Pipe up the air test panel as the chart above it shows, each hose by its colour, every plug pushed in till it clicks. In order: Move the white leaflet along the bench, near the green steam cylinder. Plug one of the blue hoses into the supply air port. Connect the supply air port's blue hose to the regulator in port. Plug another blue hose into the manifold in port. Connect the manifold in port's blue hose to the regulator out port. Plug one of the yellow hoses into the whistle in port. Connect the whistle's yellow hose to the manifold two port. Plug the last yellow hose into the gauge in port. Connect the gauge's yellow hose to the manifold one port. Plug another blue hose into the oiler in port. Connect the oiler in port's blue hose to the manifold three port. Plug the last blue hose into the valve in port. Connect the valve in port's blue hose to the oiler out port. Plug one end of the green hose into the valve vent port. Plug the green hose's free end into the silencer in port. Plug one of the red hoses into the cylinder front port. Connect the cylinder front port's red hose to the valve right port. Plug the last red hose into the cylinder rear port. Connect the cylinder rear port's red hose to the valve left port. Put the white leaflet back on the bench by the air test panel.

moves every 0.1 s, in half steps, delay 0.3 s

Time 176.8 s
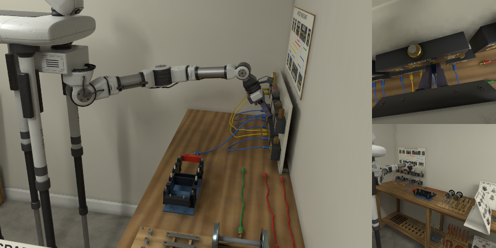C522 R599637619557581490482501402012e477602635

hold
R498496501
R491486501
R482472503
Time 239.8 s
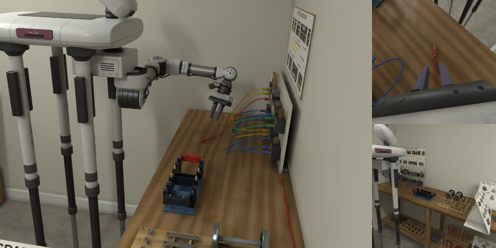C522 R538659650463586465432500573025e471600677

R498526501
R500514500
R500504500
hold
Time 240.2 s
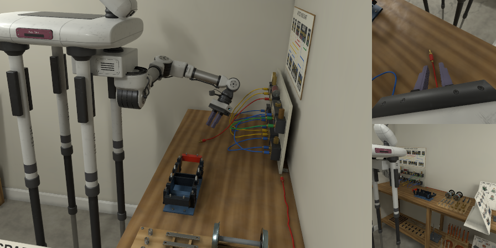C522 R536667649455582465439500579025e475601676

hold
R488516486
R475532471500498500500
R468544461500496500500
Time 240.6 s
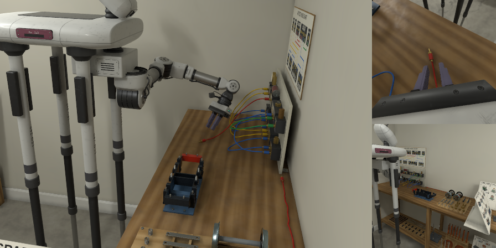C522 R536669649455582465439500579025e475601676

R467546460500494500500
R475542471
R487536485
R495526493
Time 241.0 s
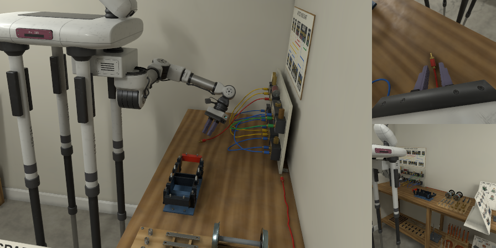C522 R529677642456582464437500577025e470605678

R496516498
R497510500501500502475
hold
hold
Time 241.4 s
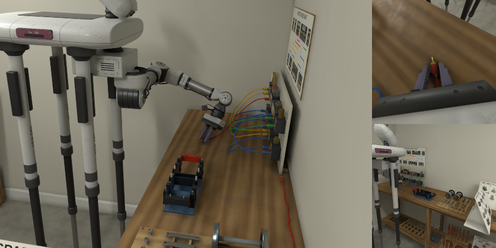C522 R528682640456582463436500577025e469608678

hold
hold
R495510503501500502500
hold
